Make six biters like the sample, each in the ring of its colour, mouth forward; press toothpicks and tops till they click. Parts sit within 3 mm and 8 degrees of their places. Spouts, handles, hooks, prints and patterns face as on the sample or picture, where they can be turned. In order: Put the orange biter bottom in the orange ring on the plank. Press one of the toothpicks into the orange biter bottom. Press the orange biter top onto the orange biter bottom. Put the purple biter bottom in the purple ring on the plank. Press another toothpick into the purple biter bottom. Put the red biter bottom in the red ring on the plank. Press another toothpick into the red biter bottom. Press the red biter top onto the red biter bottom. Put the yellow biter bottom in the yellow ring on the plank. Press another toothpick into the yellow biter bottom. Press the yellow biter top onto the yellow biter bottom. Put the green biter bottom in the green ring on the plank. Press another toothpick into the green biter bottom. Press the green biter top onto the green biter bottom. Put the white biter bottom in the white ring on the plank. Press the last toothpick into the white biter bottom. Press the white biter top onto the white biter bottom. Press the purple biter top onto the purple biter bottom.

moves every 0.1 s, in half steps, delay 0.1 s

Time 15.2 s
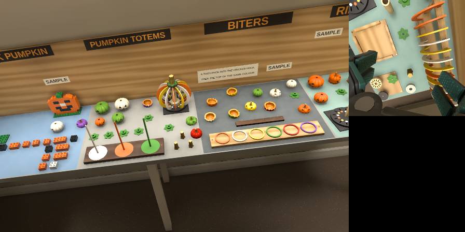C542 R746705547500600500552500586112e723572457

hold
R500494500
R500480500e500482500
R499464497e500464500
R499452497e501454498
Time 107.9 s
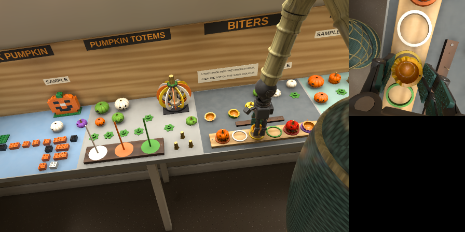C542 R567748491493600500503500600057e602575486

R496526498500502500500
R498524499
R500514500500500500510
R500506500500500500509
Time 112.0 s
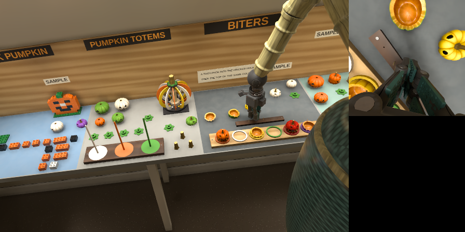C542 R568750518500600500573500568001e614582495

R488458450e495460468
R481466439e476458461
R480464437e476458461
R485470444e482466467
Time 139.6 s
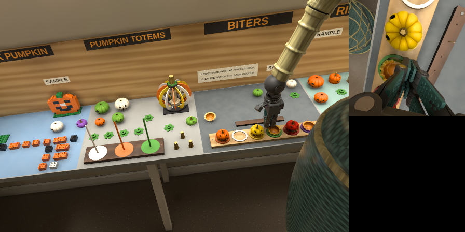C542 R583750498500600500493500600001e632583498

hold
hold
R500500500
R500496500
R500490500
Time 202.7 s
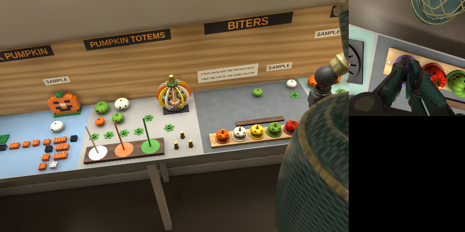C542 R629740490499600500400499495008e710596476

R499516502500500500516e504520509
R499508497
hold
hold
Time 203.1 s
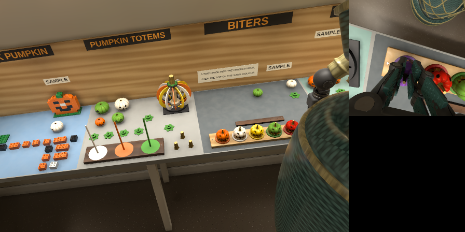C542 R629743490499600500400499495024e710598477

hold
hold
R498478499
R498454499500500500540
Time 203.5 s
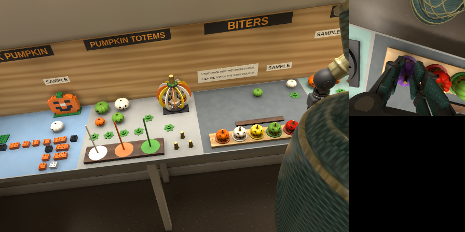C542 R629743490499600500400499495024e710596476

R498434499500500500540e469416465
R498426499500500500540e441388458
R497424501498500499540e428380452
R498430499498500499536e439400448
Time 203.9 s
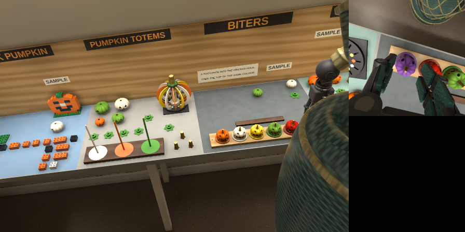C542 R629729490499600500400499495070e700575467

R500456500e465442465
R500486500e488482489
R502502501500500500500e499500502
Re502502501
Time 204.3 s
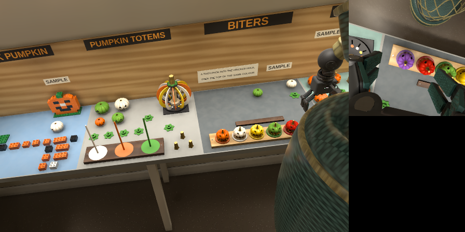C542 R629721490499600500400499495100e695567462

hold
hold
R498498499
hold
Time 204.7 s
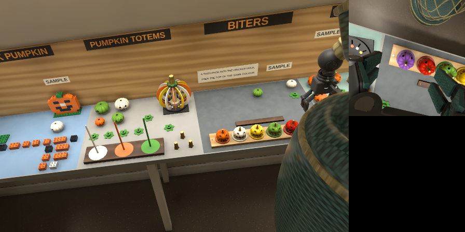C542 R629721490499600500400499495100e695567462

hold
hold
hold
hold
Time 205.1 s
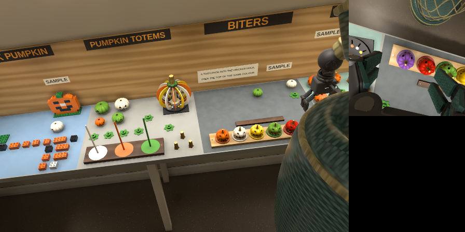C542 R629721490499600500400499495100e695567462

hold
hold
hold
hold
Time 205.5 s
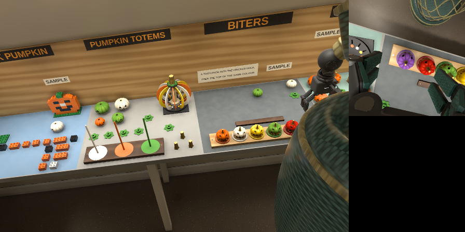C542 R629721490499600500400499495100e695567462

hold
hold
hold
hold
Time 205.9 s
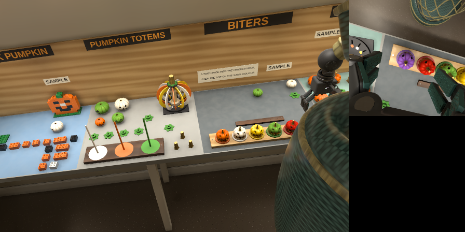C542 R629721490499600500400499495100e695567462

done
